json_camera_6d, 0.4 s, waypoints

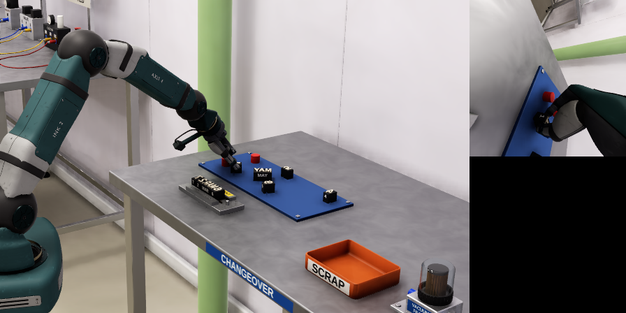R 2 21 2007, 60 78 21, -4 -23 97, 2, tips 15 34 125, 16 58 125, 7 44 64. Camera 736, 2 -94 -34
{"arm": {"position": [0.002, 0.021, 2.007], "rotation": [-0.802, 0.588, 0.105, -0.041, -0.229, 0.972], "gripper": 0.002, "thumb": [0.015, 0.034, 0.125], "index": [0.016, 0.058, 0.125], "middle": [0.007, 0.044, 0.064]}}

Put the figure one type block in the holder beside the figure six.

{"arm": {"position": [0.002, 0.021, 2.007], "rotation": [-0.780, 0.619, 0.097, -0.061, -0.229, 0.972], "gripper": 0.000, "thumb": [0.016, 0.041, 0.123], "index": [0.017, 0.052, 0.124], "middle": [0.007, 0.044, 0.064]}}
